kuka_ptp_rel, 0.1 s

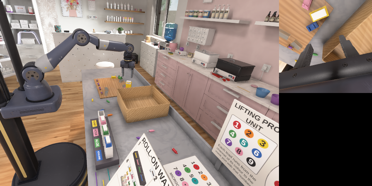R joints -5 60 38 0 83 -51, 686 50 195, -1 -1 -100, 82 -57 0, 64. Torso joints 581. Base. Camera 342 -1032 645, 35 81 -47, 93 -36 7

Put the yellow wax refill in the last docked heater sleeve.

PTP_REL {A1 -1.05, A2 2.73, A3 -3.77, A4 0.04, A5 1.03, A6 -0.21}
